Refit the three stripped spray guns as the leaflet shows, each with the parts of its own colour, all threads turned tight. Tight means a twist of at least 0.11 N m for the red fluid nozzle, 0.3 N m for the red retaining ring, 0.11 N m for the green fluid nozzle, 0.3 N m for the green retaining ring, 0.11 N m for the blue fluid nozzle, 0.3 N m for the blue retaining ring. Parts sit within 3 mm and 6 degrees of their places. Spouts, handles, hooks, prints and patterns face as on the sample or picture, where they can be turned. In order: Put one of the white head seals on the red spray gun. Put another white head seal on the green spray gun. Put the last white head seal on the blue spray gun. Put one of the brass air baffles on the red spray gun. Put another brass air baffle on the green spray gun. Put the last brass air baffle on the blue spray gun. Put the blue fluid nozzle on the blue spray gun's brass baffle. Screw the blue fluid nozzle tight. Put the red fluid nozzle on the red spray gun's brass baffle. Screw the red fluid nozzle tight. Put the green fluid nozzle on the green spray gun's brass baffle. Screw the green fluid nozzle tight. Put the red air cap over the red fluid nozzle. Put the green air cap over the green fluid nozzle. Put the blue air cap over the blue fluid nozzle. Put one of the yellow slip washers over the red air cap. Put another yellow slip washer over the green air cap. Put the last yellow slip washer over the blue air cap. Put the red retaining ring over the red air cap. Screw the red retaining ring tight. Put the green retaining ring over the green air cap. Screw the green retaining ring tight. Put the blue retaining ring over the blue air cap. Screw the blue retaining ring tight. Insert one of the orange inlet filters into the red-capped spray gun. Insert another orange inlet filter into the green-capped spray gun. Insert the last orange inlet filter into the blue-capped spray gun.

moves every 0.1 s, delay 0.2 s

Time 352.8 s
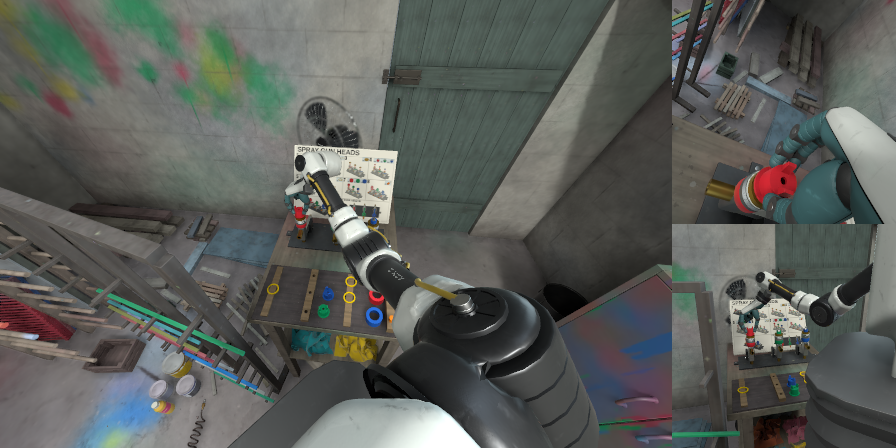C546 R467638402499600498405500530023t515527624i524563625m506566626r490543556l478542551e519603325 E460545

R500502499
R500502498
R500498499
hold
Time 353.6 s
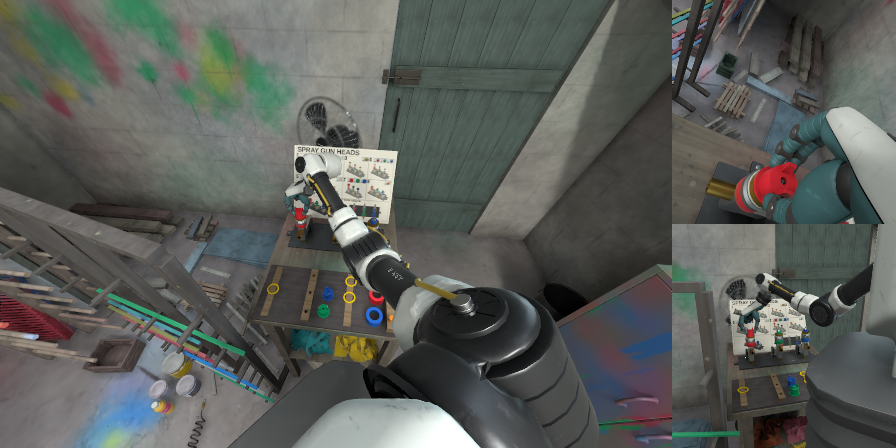C546 R467639402499600498405499530023t515527624i524563625m506566625r490543556l478542551e519603325 E460545

R500499498t501509498i499495498m500496498
Rt500501500i500499500m500499500
Rt500498500i500502500m500502500
Rt500496500i500504500m500504500
Ri500504500m500504500
R499498498i500505500r500499501l500500501
R499497498t501500500r500498504l501498503
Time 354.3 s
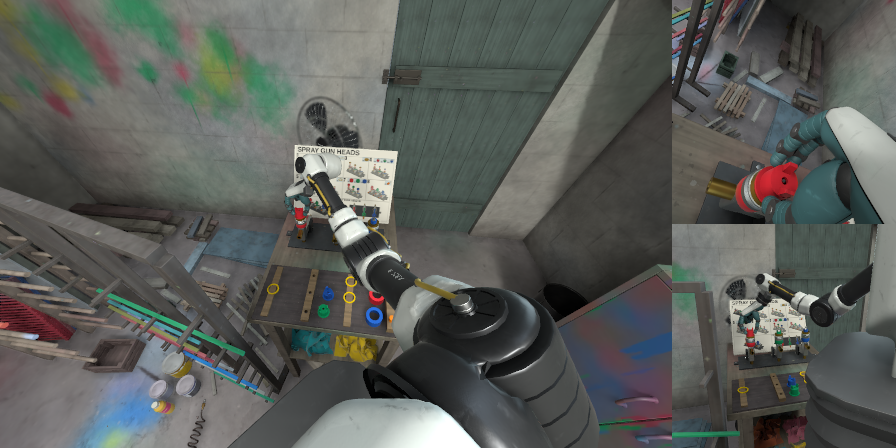C546 R467639402499600498405500530030t514523624i524567625m506570625r490543556l478542551e519603324 E460545

Rr500499503l501498505
Rr500499506l500499503
hold
Rr500500503l500500502
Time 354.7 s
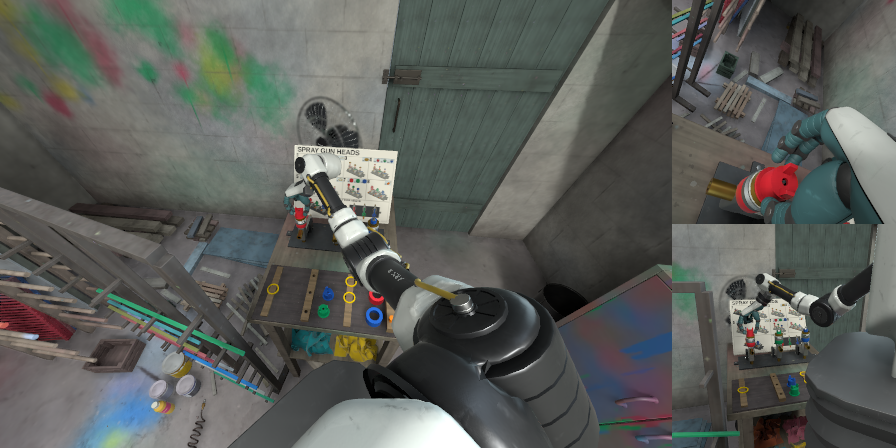C546 R467639402499600498405500530033t515523624i524570625m506571626r490541560l479540555e519604324 E460545

Rr500500502
Rr500500502
Rt500499500i500501500l500500502
R500489499r500499501
R501478498r500499501
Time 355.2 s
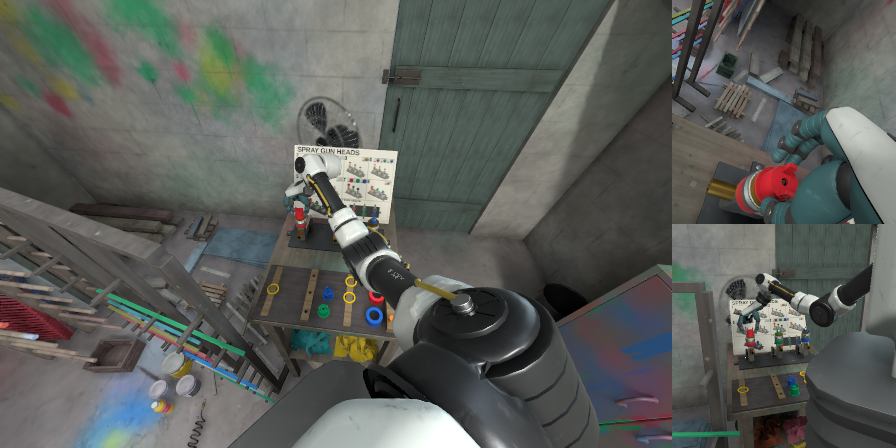C546 R467639402499600498405500530033t515523624i524571625m506571626r490541565l478540558e519604324 E460545

R502468491500499500500l501500501
R504466479500498500500
R508484463500497500500
R511508449500496500500l500499501
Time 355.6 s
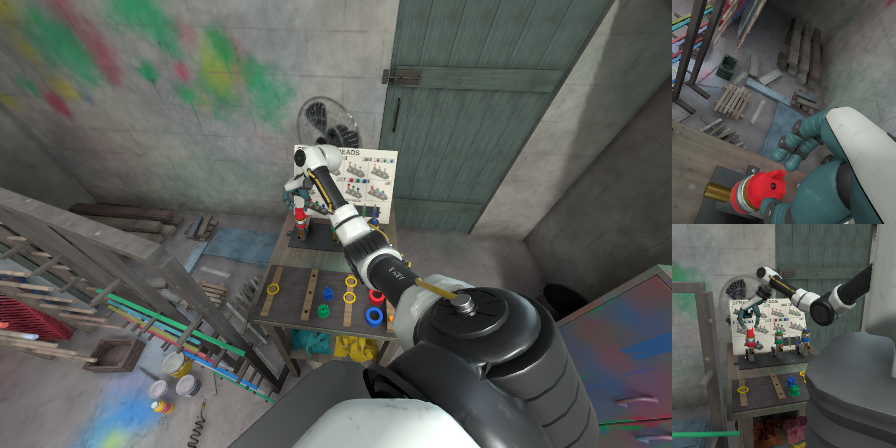C546 R468629399499600498404499529034t515522624i524571625m506571626r490540566l479540559e521604325 E460545

R511529442499495500500
R511536441499494500500
R512538442500492500500
R514538442500490500500
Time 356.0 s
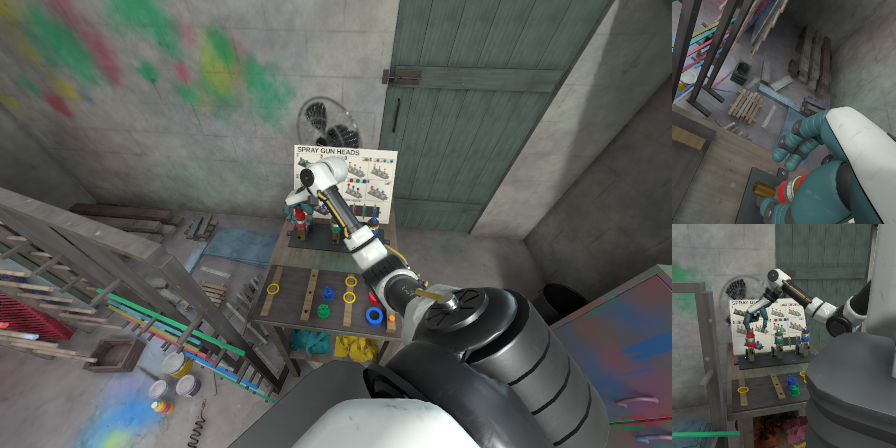C546 R472637379499600498403499523034t515522624i524571625m506571626r490540566l479539560e534617313 E460545

R516536443500487500500
R518535443500483500500
R520535443500479500500
R522534443500476500500
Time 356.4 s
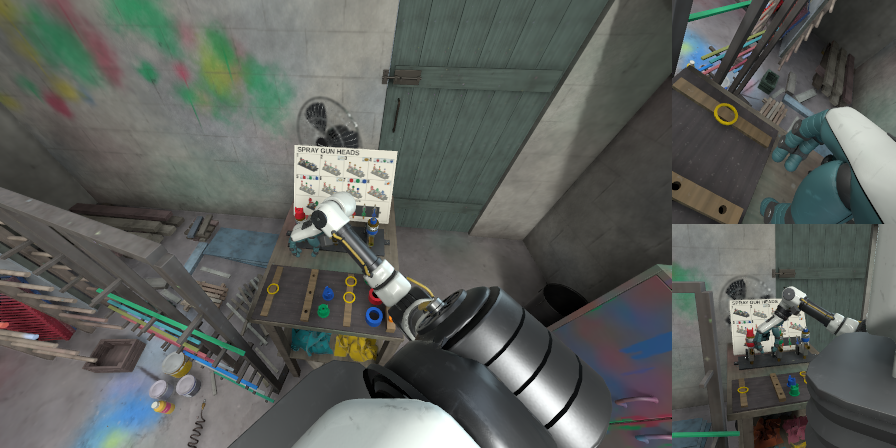C546 R478651358499600499400499507034t515522624i524571625m506571626r490540566l479539560e549625298 E460545

R522531447500475500500
R521529450500475499500
R517524459500479499500
R512518469500485500500
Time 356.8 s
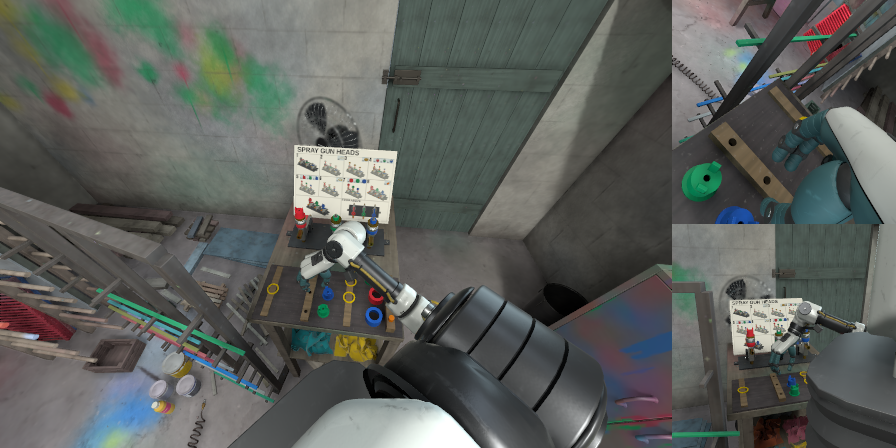C546 R487664337500600500403500475034t515522624i524571625m506571626r490540566l479539560e561626287 E460545

R507511482500491500500
hold
R500500499
hold
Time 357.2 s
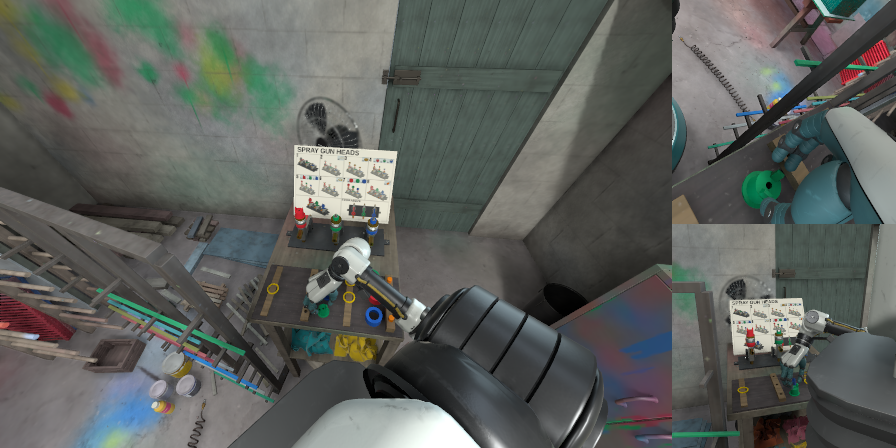C546 R491670329500600500408500461034t515522624i524571625m506571626r490540566l479539560e563626282 E460545

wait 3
R499499500
hold
hold
R499505500
R499511500
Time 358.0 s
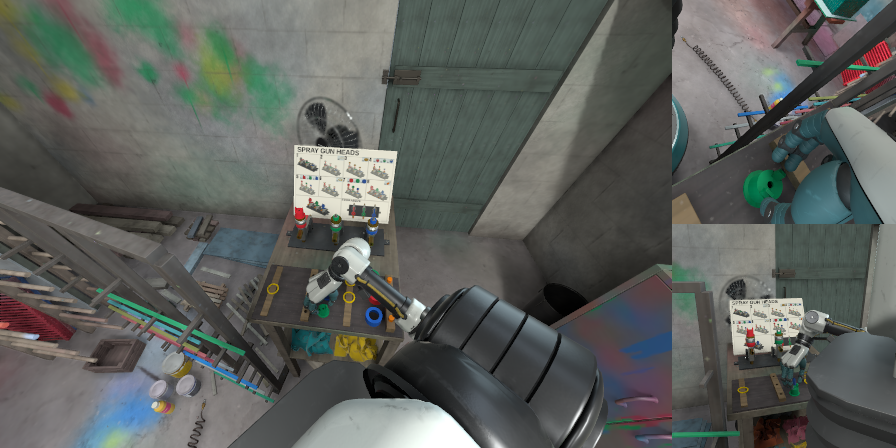C546 R491670329500600500408500461034t515522624i524571625m506571626r490540566l479539560e563626282 E460545

R499514500
R499512500
R499507500
hold
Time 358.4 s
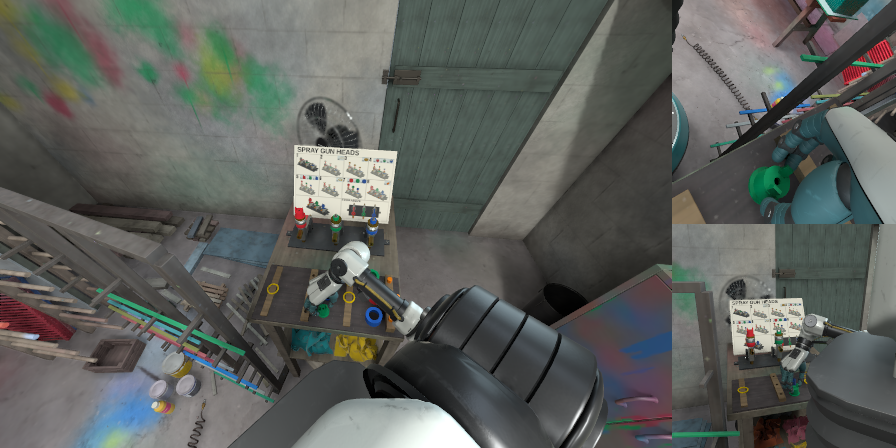C546 R491675329500600500408500461034t515522624i524571625m506571626r490540566l479539560e561628280 E460545

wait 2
Rt500510500i500495500m500494500
hold
Rt500504500i500495500m500494500
Ri500499500m500498499
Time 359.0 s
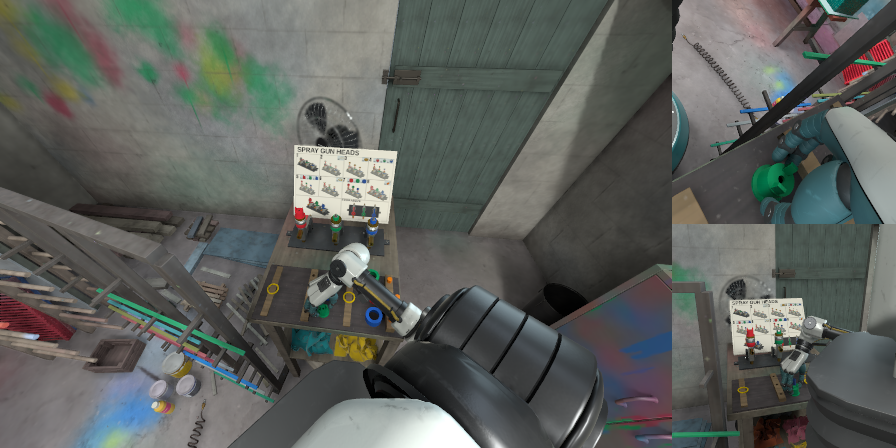C546 R491676329500600500408500461026t515527624i524569625m506568626r490540566l479539560e561628280 E460545

Rt500507498i499497499m500496498r500500499l500500499
Rt501514496i499495498m500494497r500500497l501500497
Rt501517495i499493498m500493497
Rr500500497l501501497
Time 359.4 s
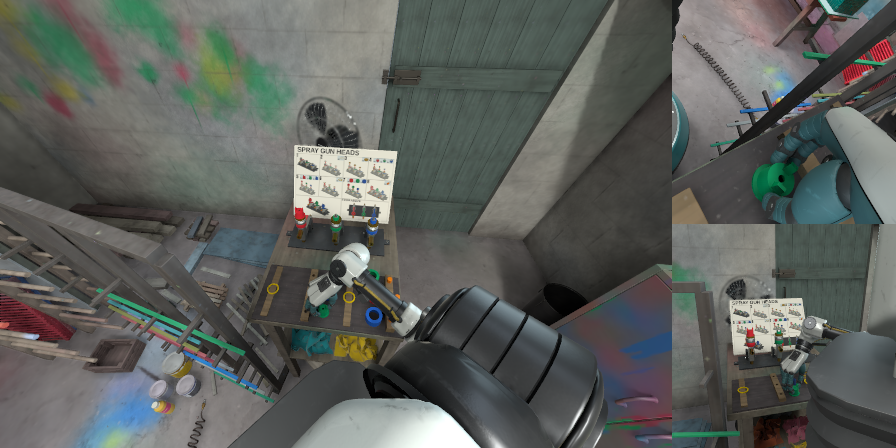C546 R491676329500600500408500461023t515528624i524567625m506566625r490540565l479539559e561628280 E460545

Rm500492498r500500497l501500497
Rm500492497r500500497l500500498
Rr500500497l500500498
hold
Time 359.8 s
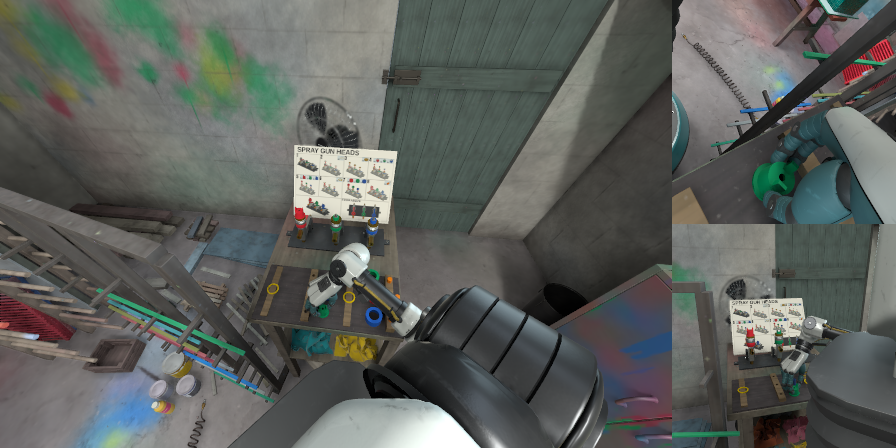C546 R491676329500600500408500461022t515529624i524567625m506566626r490540561l479539555e561628280 E460545

Rr500501497l500501498
R499498499
R499490500
R499481502500501500500r499501499l500501499
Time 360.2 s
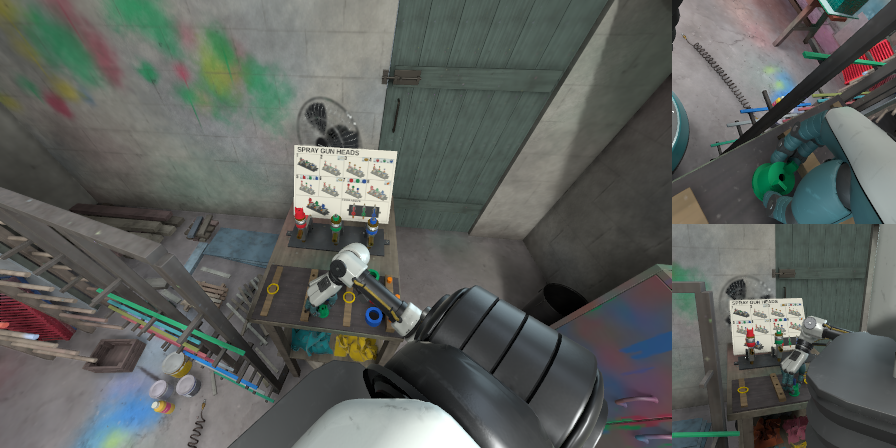C546 R491675329500600500408500461022t515529624i524567625m506566625r491541558l479540553e561628280 E460545

R500472510500502500500
R500467520500503500500
R500462533500503500500r500502499l500501499
R500459543500503500500
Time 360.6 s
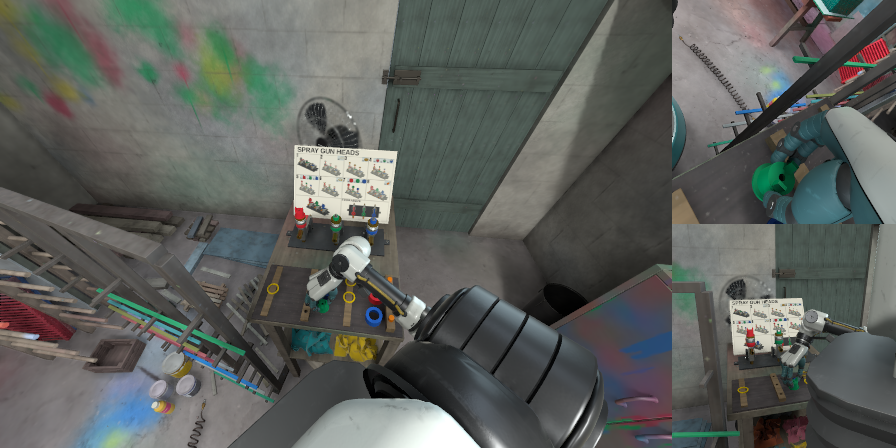C546 R491667333500600500407500463022t515529624i524567625m506566625r490541557l478541552e565625286 E460545

R501458548
R502460549500503500500
R503461550500504500500
R504464551500505500500
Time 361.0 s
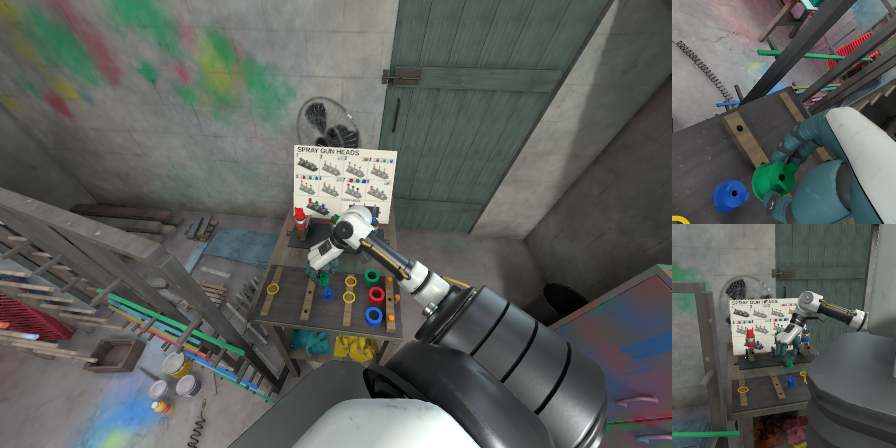C546 R491651350500600500406500466022t515529624i524567625m506566625r490543556l478542551e565616303 E460545

R506467553501506500500
R509470554501507500500
R511474555500509500500
R512476555500510500500
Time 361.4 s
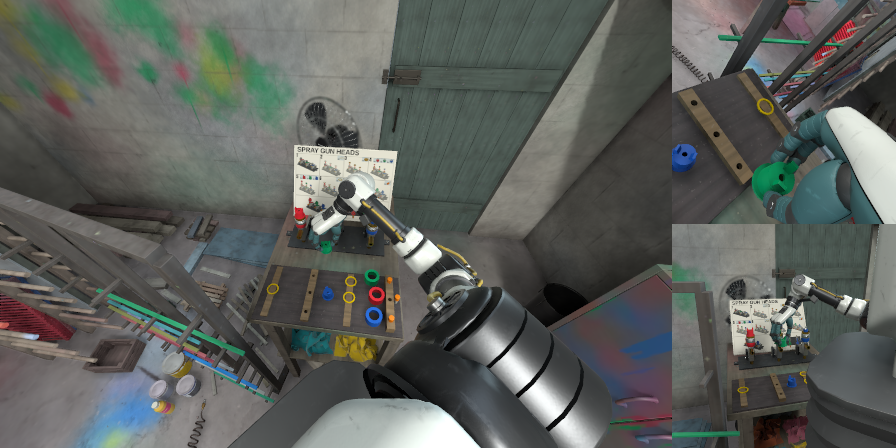C546 R494638371500600500404500474022t515529624i524567625m506566625r490543556l478542551e560608316 E460545

R512481553501510499500
R512484549501509499500
R509493536501507500500
R506501523501505500500
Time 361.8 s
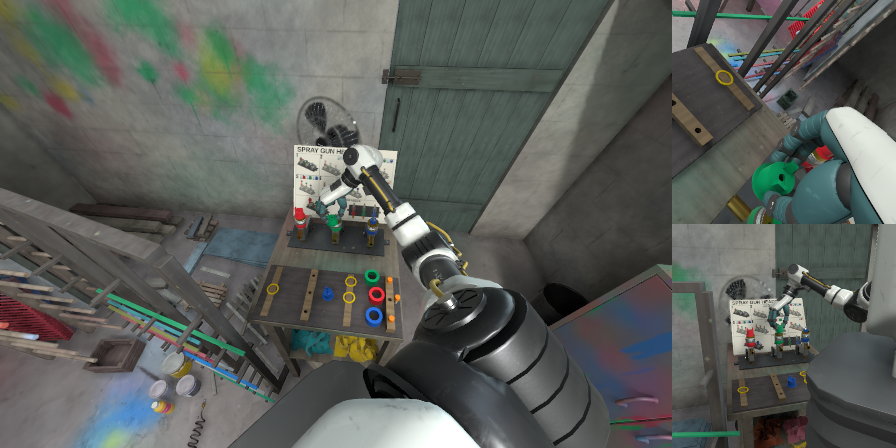C546 R499631392500600500401500486022t515529624i524567625m506566625r490543556l478542551e549600326 E460545

R503505509
hold
hold
hold
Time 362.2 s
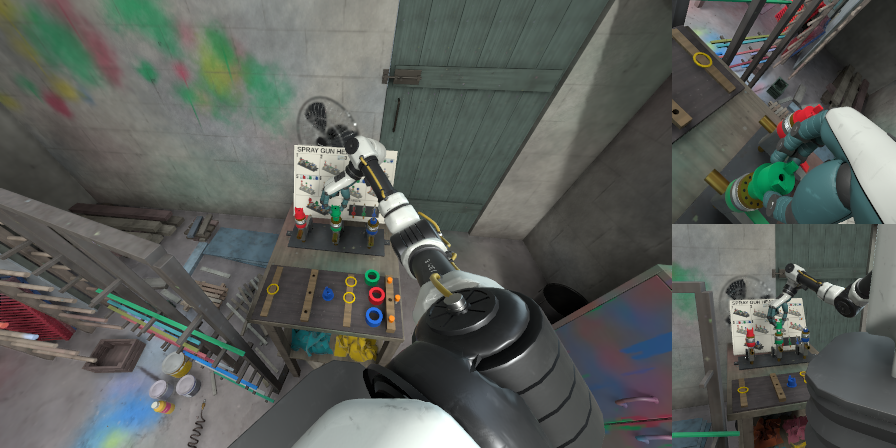C546 R500632398500600500400500491022t515529624i524567625m506566625r490543556l478542551e546598329 E460545

hold
hold
R500497498
hold
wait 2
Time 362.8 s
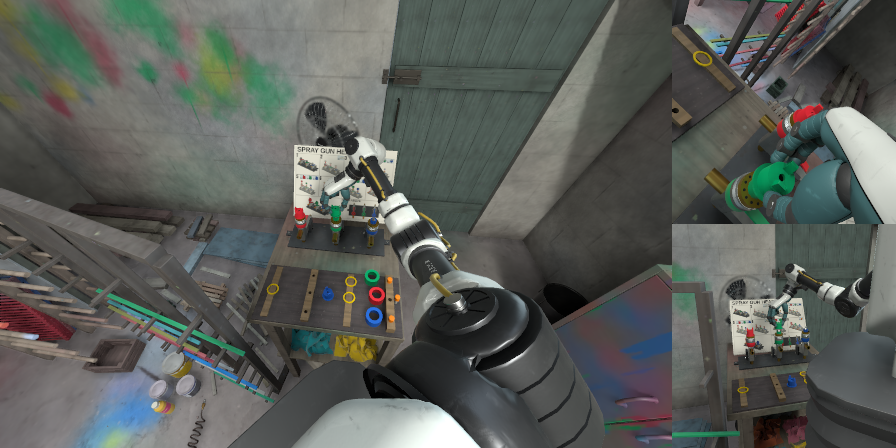C546 R500632398500600500400500491022t515529624i524567625m506566625r490543556l478542551e546598329 E460545

hold
R501498498
R501498499
R501500499
R500503498
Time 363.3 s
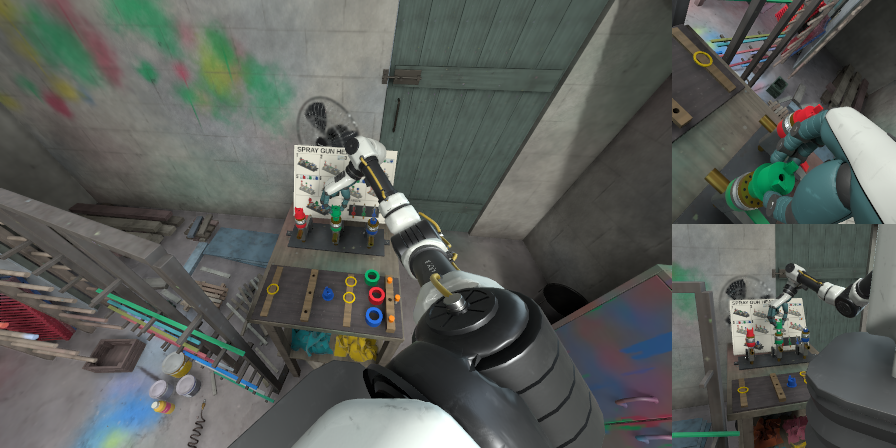C546 R501632398500600500400500491022t515529624i524567625m506566625r490543556l478542551e546598329 E460545

R500504498
R500505498
R500504498
R500505498
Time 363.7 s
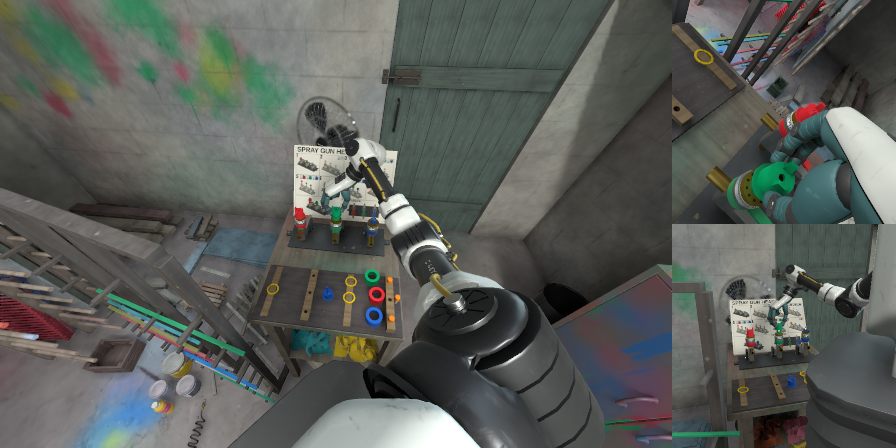C546 R501634399500600500400500491022t515529624i524567625m506566625r490543556l478542551e546598328 E460545

R500504498
R500505498
R500504498
R500505499
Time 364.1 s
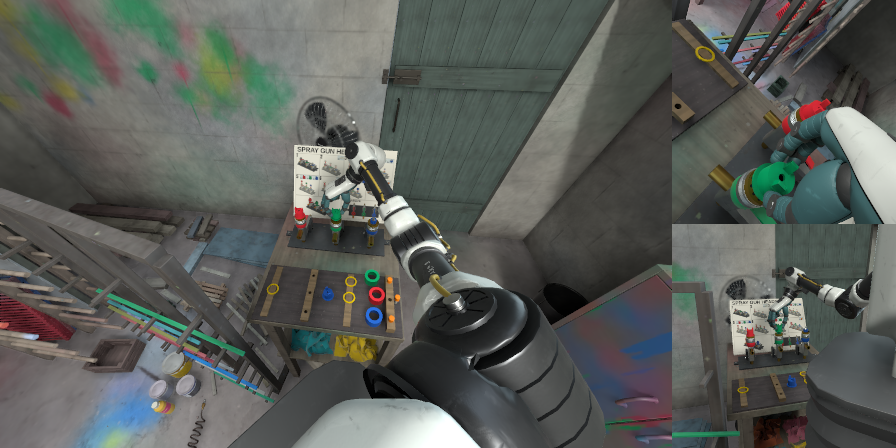C546 R501636398500600500400500491022t515529624i524567625m506566625r490543556l478542551e546599328 E460545

R499504499
R499504498
R500502498
hold
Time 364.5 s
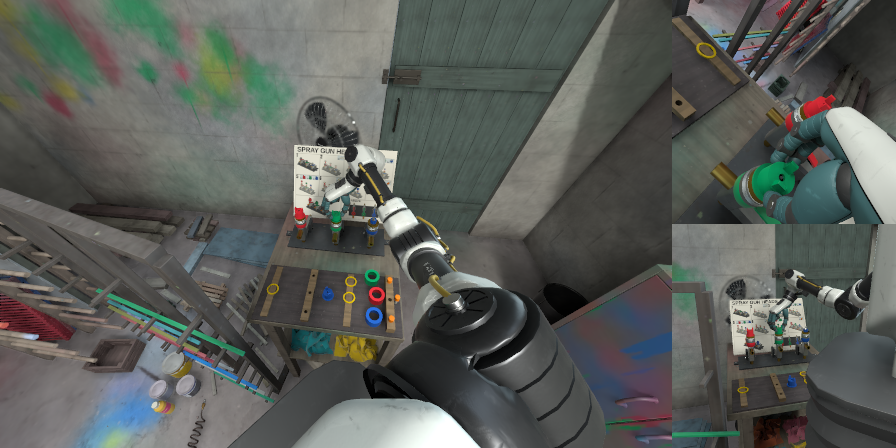C546 R501639399500600500400500491022t515529624i524567625m506566625r490543556l478542551e545600328 E460545

hold
R500498499
hold
hold
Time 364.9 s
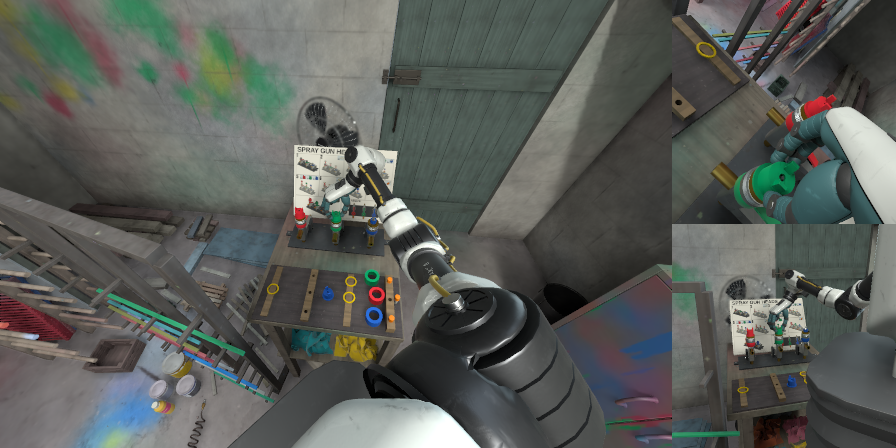C546 R501639399500600500400500491022t515529624i524567625m506566625r490543556l478542551e545600328 E460545

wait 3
Rt501510498i499495499m500495499
Rt500503500i500499500m500498500
R500499498t500499500i500501500m500501500
Rt500497500i500503500m500503500
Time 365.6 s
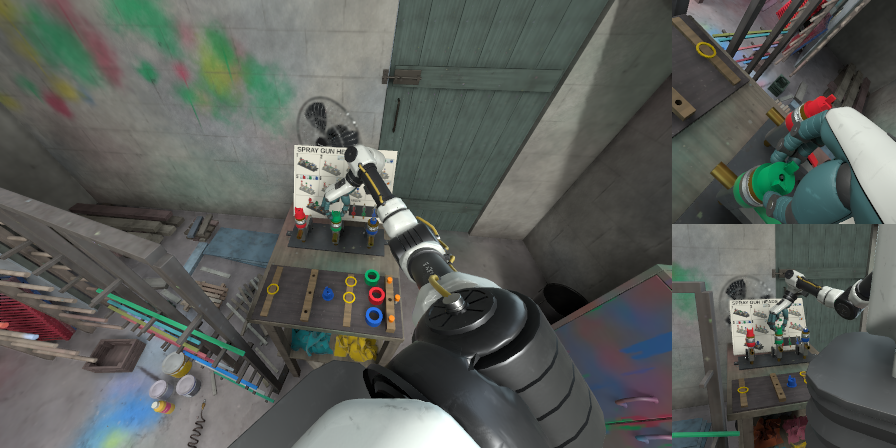C546 R501639399500600500400500491024t515528624i524567625m506567626r490543556l478542551e545600328 E460545

R500499498i500503500
Rm500502500
Rt500498500r500499502l500499501
Rt500498500m500501500r500498506l501498505
Rt500498500r500499505l500499503
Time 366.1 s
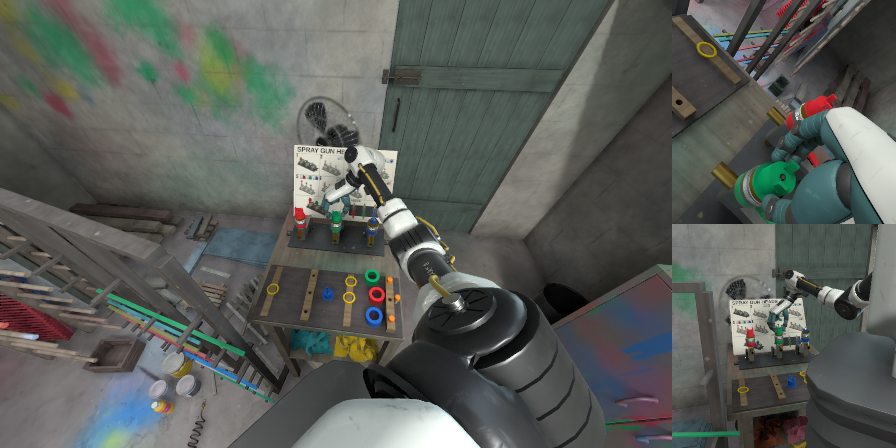C546 R501639399500600500400500491029t515525624i524570625m506570626r490543556l478542551e545600328 E460545

Rl501499505
Rr500500502l501499504
Rr500500502
Rr500500502l500500502
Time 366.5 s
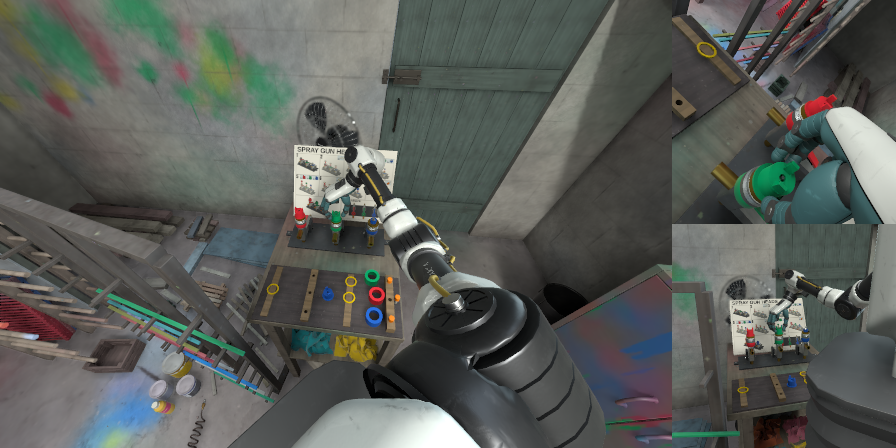C546 R501639399500600500400500491032t515524624i524570625m506570626r490542561l479540556e545600328 E460545

Rt500499500m500501500r500500502
R500491498l500500501
R500482498500501500500r500499501
R498475491500504500500r500499501
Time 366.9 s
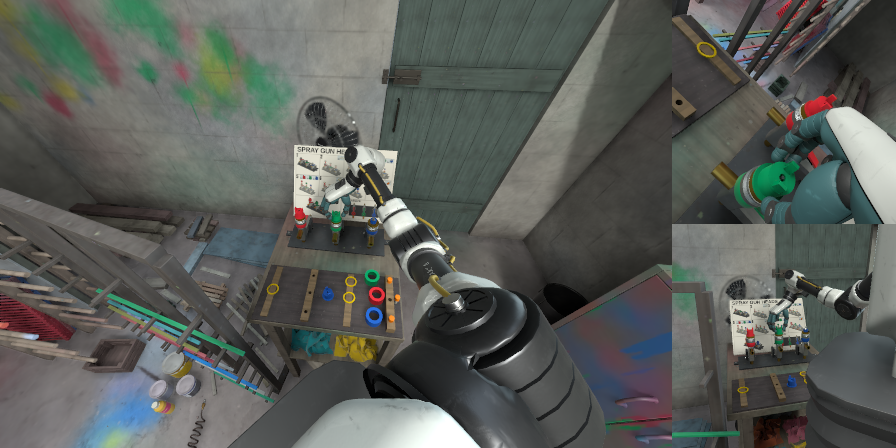C546 R501638398500600500400500491033t515523624i524570625m506571626r490541564l478539559e545600328 E460545

R494476480500508500500r500499501
R490490465500511500500
R486510453500511500500r500500501
R484526447500511500500
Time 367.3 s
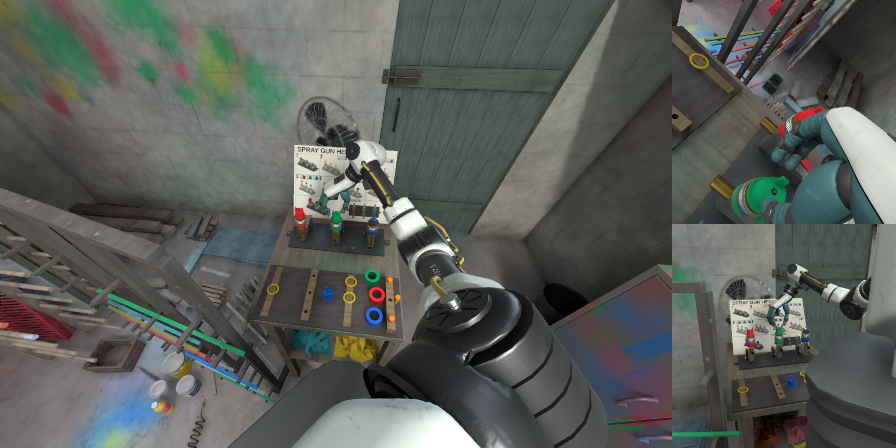C546 R499631392500600500400500500033t515523624i524570625m506571626r490540566l479539560e554601324 E460545

R485533447500512500500
R487536449500514501500
R491537450500516501500
R495539451500518500500
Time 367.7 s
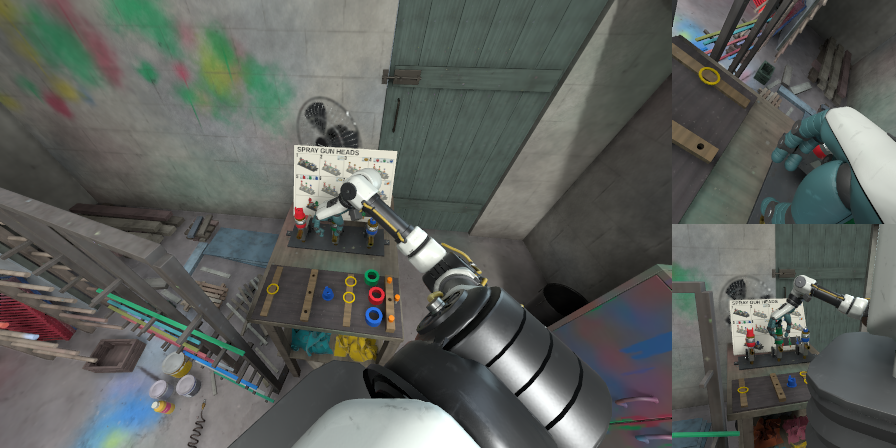C546 R494643373500600501401500516033t515523624i524570625m506571626r490540566l479539560e566611310 E460545

R498541451499520500500
R500540454500521500500
R502538457500521500500
R503532464500519500500
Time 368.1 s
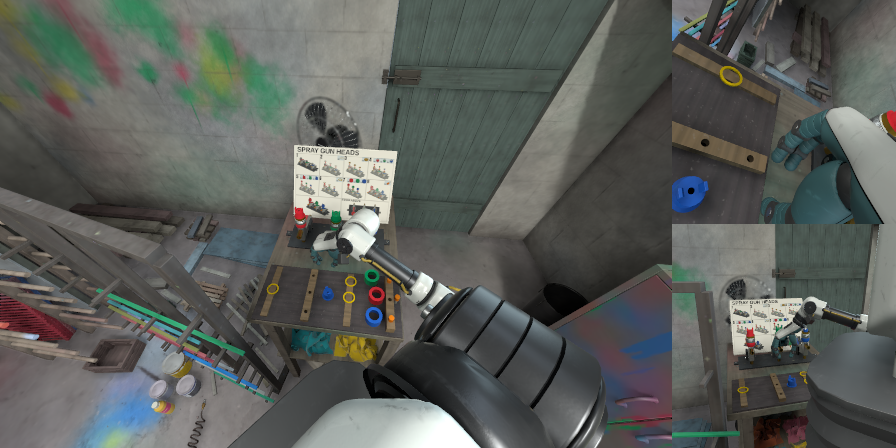C546 R493659354500600500409500541033t515523624i524570625m506571626r490540566l479539560e568622288 E460545

R503525473500515500500
R502515484500509499500
R500507493500504499500
hold
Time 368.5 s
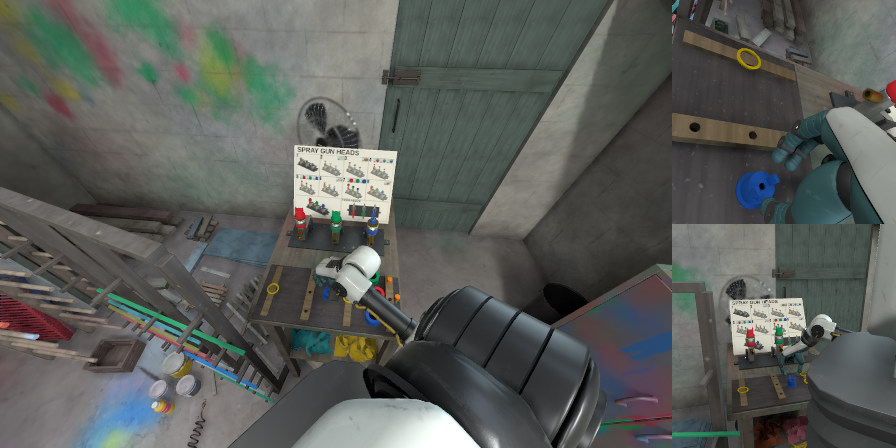C546 R494670344500600500419500559033t515523624i524570625m506571626r490540566l479539560e564629269 E460545

hold
hold
hold
hold
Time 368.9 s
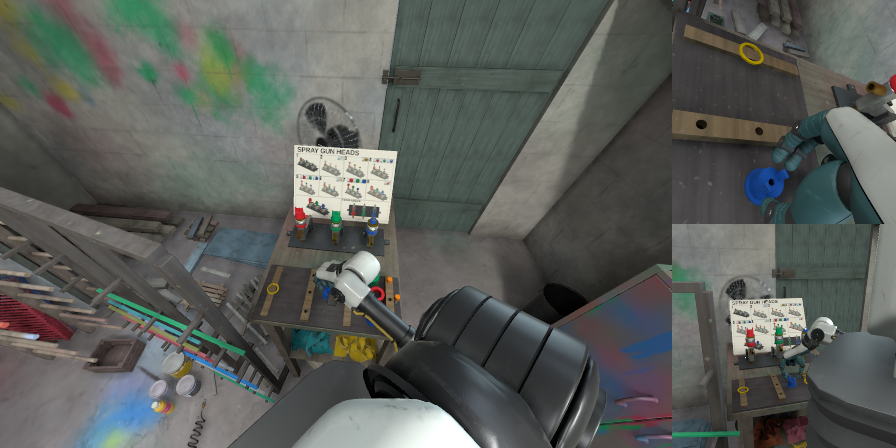C546 R494670343500600500420500560033t515523624i524570625m506571626r490540566l479539560e563629267 E460545

R498499500
R498499501
hold
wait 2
R499505500
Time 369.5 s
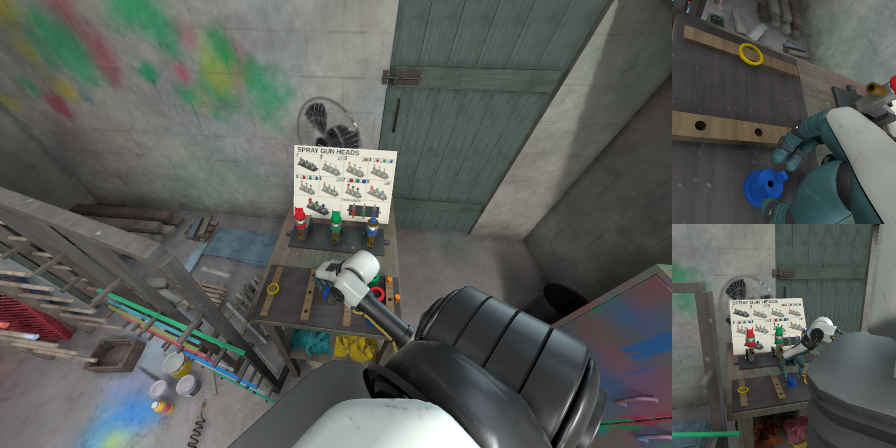C546 R494670343500600500420500560033t515523624i524570625m506571626r490540566l479539560e563629268 E460545

R499510500
R499513500
R499512500
hold
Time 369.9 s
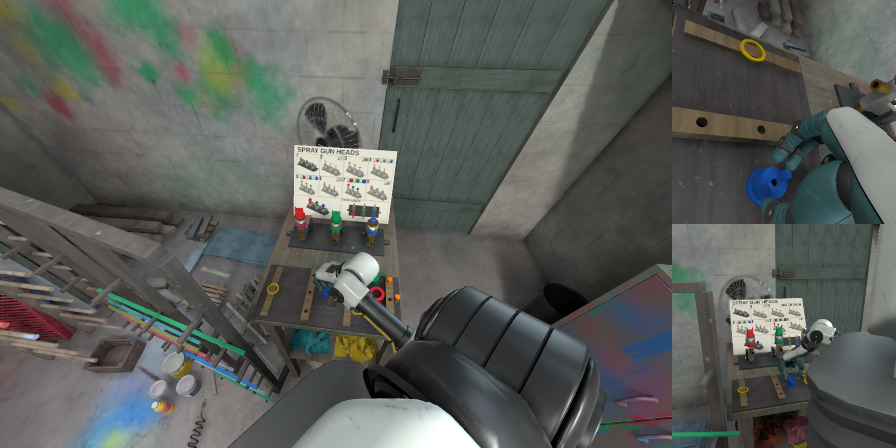C546 R494674343500600500420500560033t515523624i524570625m506571626r490540566l479539560e562630267 E460545

hold
hold
Rt500505500i500495500m500494500
hold
Rt500505500i499495500m500494500
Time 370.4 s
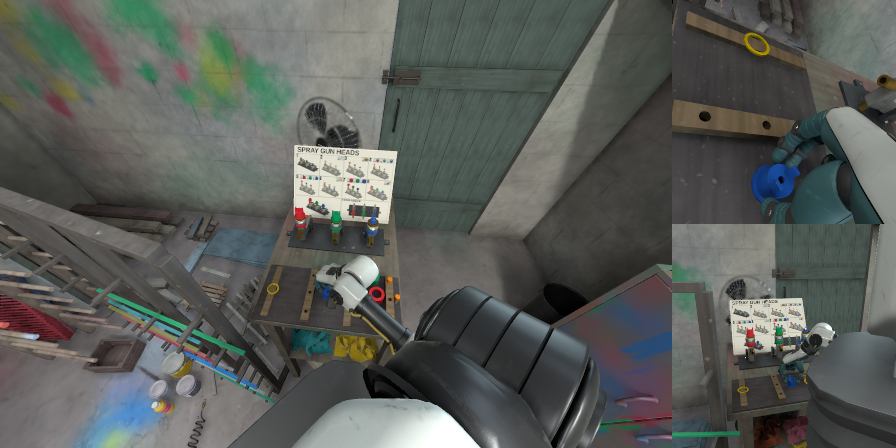C546 R494676344500600500420500560031t515524624i524569625m506570626r490540566l479539560e561630266 E460545

Rt501500500i499499500m500499499
Rt501506498i499497499m500497498r500500499l500500499
Rt501513497i499495499m500494498r500500497l500500497
Rt501517496i499493498m500493498l501500497
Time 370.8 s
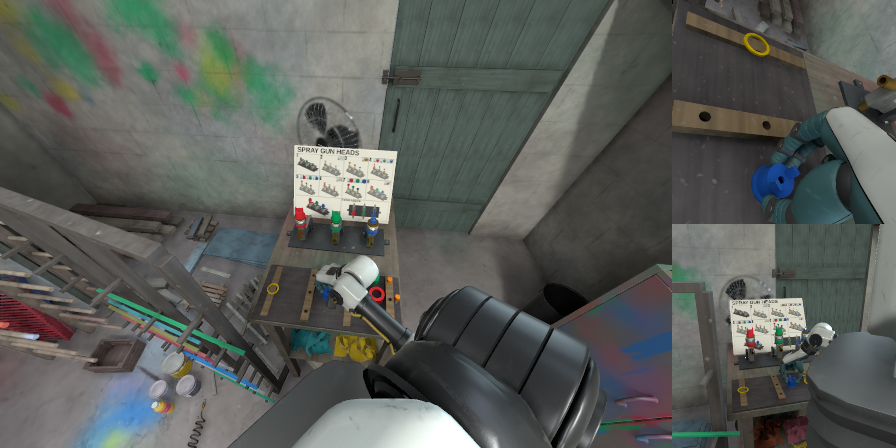C546 R494676344500600500420500560026t515525624i523566625m506566625r490540566l479539559e561630266 E460545

Rt501515496r500500497
Rt500515496i499491498m499492497r500500497l501501498
Rt500512497i499492498m499493498r500500497l501500498
Rt500510497i500494498m500494498r500500497l500500498
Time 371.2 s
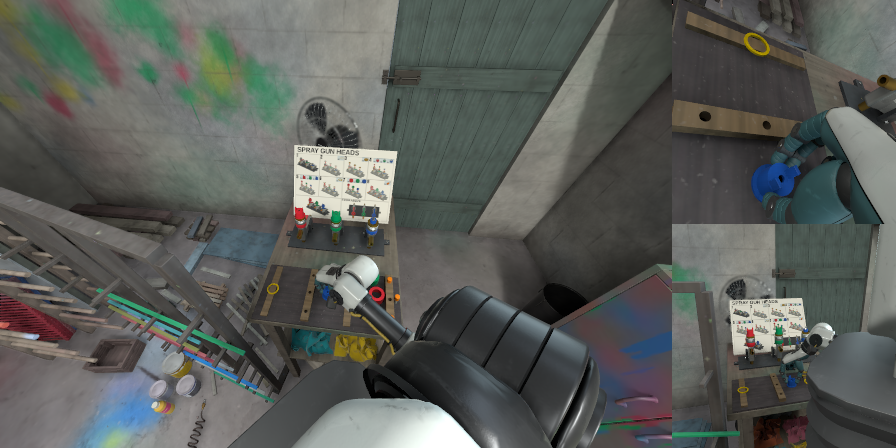C546 R494676344500600500420500560023t515528624i523566625m506566625r490540562l479540556e561630266 E460545

Rr500500497l500500498
R499495500500498500500m500495498l500500498
R499488500500494500500i499495499r500501498l500501498
R499477504500490500500
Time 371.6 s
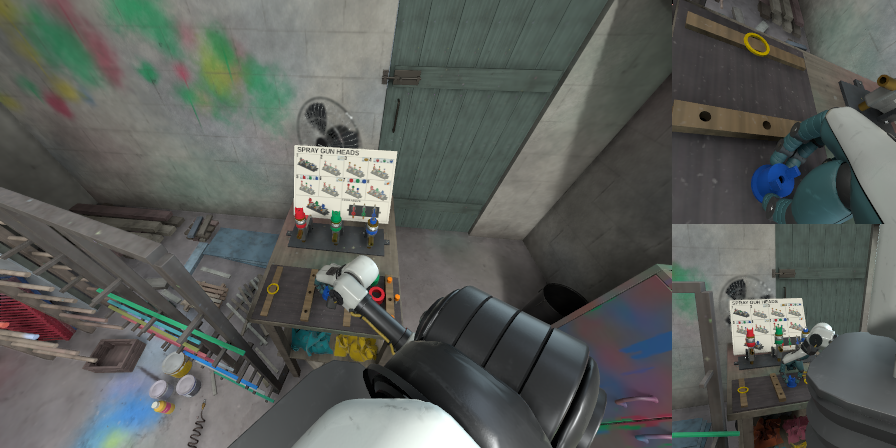C546 R494675343500600500420500559024t515527624i524566625m506565625r490540559l479540553e561630267 E460545

R499467512500485500500
R500460523500482500500t500511498r499501499l500501499
R500454533500479500500
R503454540500478500500t500513497i499493498m500494498
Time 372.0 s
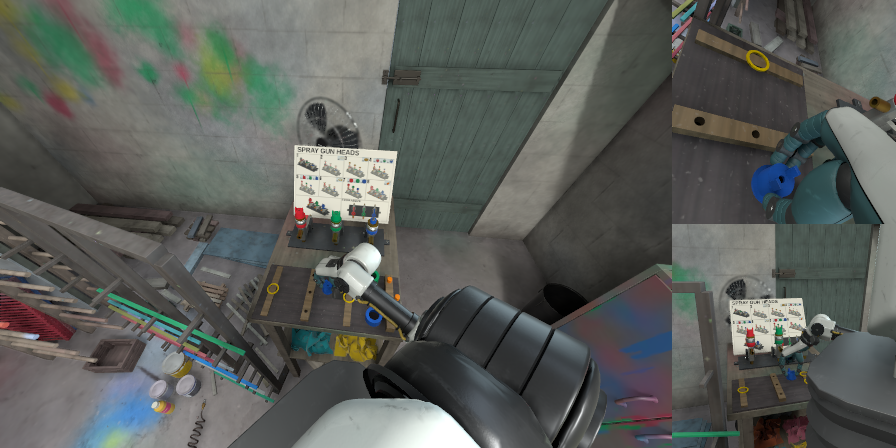C546 R494664348500600500410500544024t515527624i524566625m506565625r490541557l479541552e569624280 E460545

R507454543500477500500t501514496r500501499
R515457543500477500500t501516496i499492498m500493498
R524460543499477500500r500501499
R534466541499478500500t501515496m500492497
